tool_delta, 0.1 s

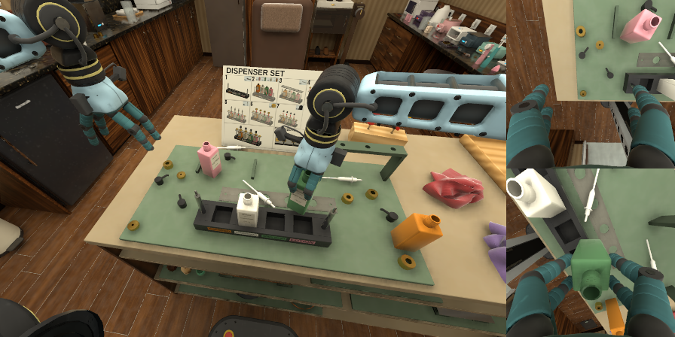R 125 365 282, 1 100 0, 54 0 84, 44, tips 19 -30 130, 19 31 131, -19 30 131, -19 -30 131. L -295 287 353, 0 100 0, 99 0 -13, 112, tips 19 66 131, 19 -66 131, -19 -66 131, -19 66 131. Base. Camera 546, 0 74 67, 100 0 0

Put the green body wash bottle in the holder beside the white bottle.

R530454516500501462485t500515496i500475492m500475492r500524493 L500500500500500500500 B500500500
